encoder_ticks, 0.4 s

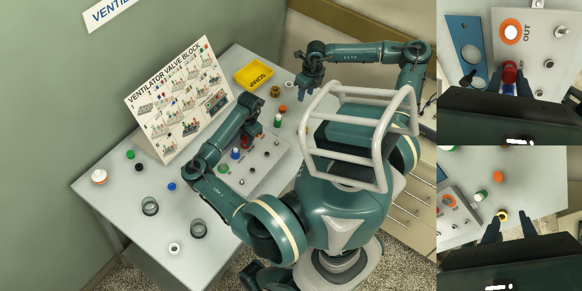R joints 121 59 -124 107 -77 79 37, 440 -303 152, 1 -1 -100, 9 -100 1, 41. L joints 71 5 -75 82 -111 99 166, 453 -37 66, -1 0 -100, -100 -7 1, 28. Torso joints 406. Base. Camera -213 564 1299, 47 -33 -82, -59 -81 -1
3425,2714,635,3261,1169,2948,2469,41,2851,2110,1194,2977,786,3178,3935,28,406,0,0,2048

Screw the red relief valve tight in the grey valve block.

3424,2714,635,3260,1169,2947,2469,41,2883,2120,1152,2977,823,3142,3477,22,406,0,0,2048
